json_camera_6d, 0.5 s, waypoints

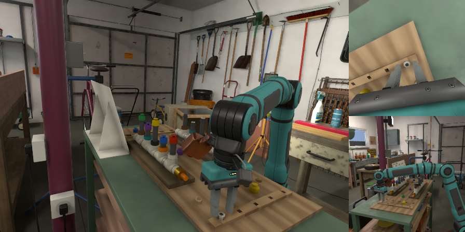R 116 227 503, -6 97 22, -94 2 -34, 32. Camera 376, 6 -97 -22
{"arm": {"position": [0.116, 0.227, 0.503], "rotation": [0.340, 0.225, -0.913, -0.939, 0.023, -0.344], "gripper": 0.032}}

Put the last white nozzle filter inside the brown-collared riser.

{"arm": {"position": [0.116, 0.233, 0.504], "rotation": [0.340, 0.226, -0.913, -0.939, 0.023, -0.344], "gripper": 0.032}}
